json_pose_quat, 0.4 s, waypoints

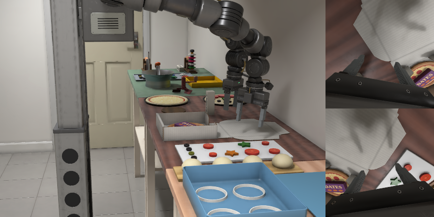R 569 -116 74, -10 0 -100, 71 -70 -7, 85. L 553 129 72, -9 -2 -100, -62 -79 7, 85. Base. Camera 111 -1696 539, 8 97 -25, 100 -8 0
{"right": {"position": [0.569, -0.116, 0.074], "rotation": [0.021, -0.920, -0.388, 0.043], "gripper": 0.085}, "left": {"position": [0.553, 0.129, 0.072], "rotation": [0.023, 0.944, -0.327, -0.039], "gripper": 0.085}, "base": [0.000, 0.000, 0.000]}

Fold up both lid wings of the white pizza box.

{"right": {"position": [0.569, -0.116, 0.037]}, "left": {"position": [0.552, 0.130, 0.037]}}
